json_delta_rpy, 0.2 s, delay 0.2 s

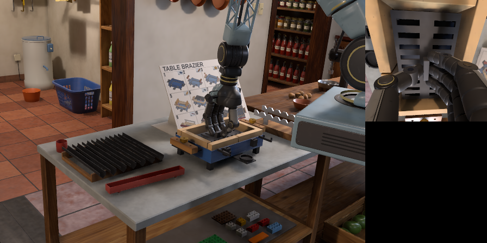R 531 -136 91, 7 -2 -100, 95 -29 8, 6, tips 0 -16 175, 30 11 178, 0 14 178, -30 10 177. Base. Camera -73 1109 599, 49 -80 -33, -84 -54 5

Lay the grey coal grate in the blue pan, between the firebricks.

{"arm": {"position": {"x": 0.4, "y": 0.4, "z": -4.4}, "grip": 0.00}}
